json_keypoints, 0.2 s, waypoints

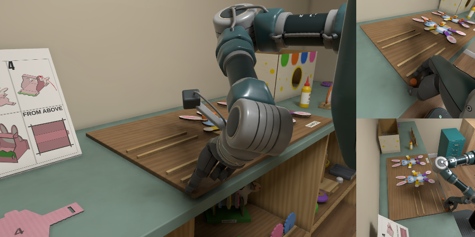R 354 48 27, 44 25 -86, 50 -87 0, 18, tips 15 24 125, 15 70 126, 6 44 74, -10 40 66, -22 39 60. Base. Camera 19 417 312, 69 -66 -30, -69 -72 1
{"arm": {"points": [301.5, 18.3, 130.9, 345.0, 64.1, 27.2, 363.6, 31.6, 27.4], "thumb": [15.2, 24.4, 124.6], "index": [15.1, 69.8, 125.9], "middle": [6.3, 43.9, 74.0], "ring": [-10.0, 40.3, 65.9], "little": [-21.6, 38.6, 59.8]}, "base": [0.0, 0.0, 0.000]}

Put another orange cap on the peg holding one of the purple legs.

{"arm": {"points": [301.3, 18.0, 129.7, 344.6, 64.0, 25.9, 363.4, 31.2, 26.1], "thumb": [14.6, 24.2, 124.6], "index": [15.0, 69.6, 125.8], "middle": [6.1, 44.2, 73.7], "ring": [-10.1, 40.3, 65.4], "little": [-21.4, 38.6, 59.9]}, "base": [-0.1, -0.1, 0.000]}
